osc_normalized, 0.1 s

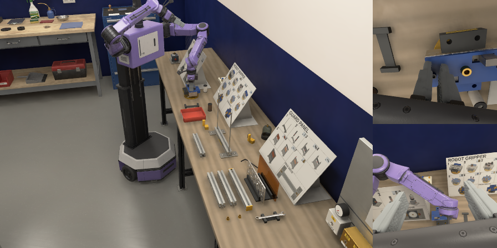R 389 48 560, 47 67 -57, 82 -57 0, 94. L 446 88 85, 0 0 -100, -53 85 0, 14. Base. Camera 1741 -1558 1138, -53 65 -54, 78 63 -2

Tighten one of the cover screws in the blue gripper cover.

[0.000, 0.000, 0.000, 0.000, 0.000, 0.000, -1.00, 0.014, -0.007, 0.000, -0.002, -0.001, 0.351, 0.50, 0.000, 0.000, 0.000]
